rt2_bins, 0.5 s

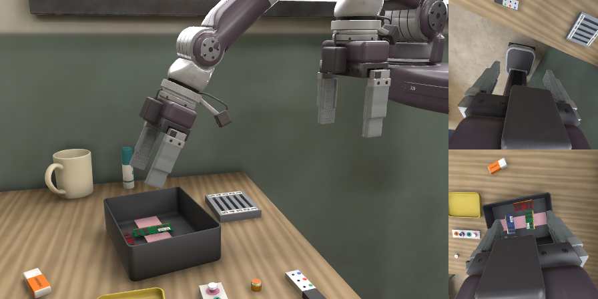R 696 -145 131, 45 1 -89, 2 -100 1, 94. L 413 16 219, 0 0 -100, 0 -100 0, 94. Camera 849 505 350, -40 -88 -27, -91 42 0

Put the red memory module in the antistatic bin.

0 126 128 130 128 129 128 0 128 128 128 128 128 128 0
